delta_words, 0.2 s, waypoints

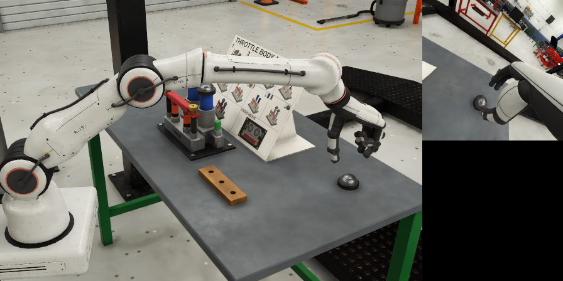R 374 661 1149, 2 100 2, 93 -2 37, 70, tips 21 21 176, 34 112 178, 9 112 178, -14 57 94, -30 56 84. Base. Camera 764, 0 48 88, 100 0 0

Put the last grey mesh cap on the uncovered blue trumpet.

R right 8 down 40 cw 1 tipright 1 open 1t500499500i500500500m500500500r500500499l500500500 B500500500
